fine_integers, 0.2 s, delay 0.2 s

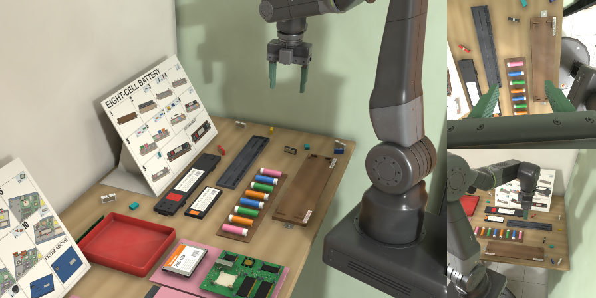R 439 -113 284, 0 0 -100, -96 -29 0, 73. Base. Camera -291 1043 842, 56 -67 -49, -77 -64 -1
43861,-11343,28366,25243,-18699,26,7251,0,0,0

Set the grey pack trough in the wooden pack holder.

52455,-10586,27086,25236,-18700,15,7251,3,0,0
